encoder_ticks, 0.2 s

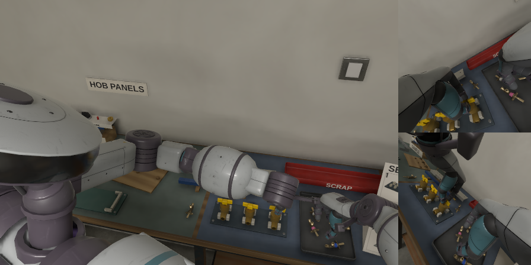R joints 111 66 -118 100 113 -26 -30, 688 -323 98, 3 12 -99, 70 70 11, 28, tips 21 24 153, 22 91 155, 9 54 93. L joints 84 6 -86 93 30 -106 106, 678 -171 97, 6 2 -100, -89 -46 -6, 0, tips 22 -43 153, 25 -72 155, 9 -55 79. Torso joints 523. Base. Camera -62 -386 954, 66 47 -59, 56 -82 -3
3313,2803,701,3182,3338,1751,1708,28,21,24,153,22,91,155,9,54,93,3008,2121,1069,3105,2384,847,3257,0,22,-43,153,25,-72,155,9,-55,79,523,0,0,2048

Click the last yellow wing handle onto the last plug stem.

3314,2803,701,3182,3338,1750,1708,27,21,25,153,22,91,155,9,55,93,3009,2122,1072,3108,2386,843,3255,1,25,-60,147,27,-55,148,9,-55,79,523,0,0,2048
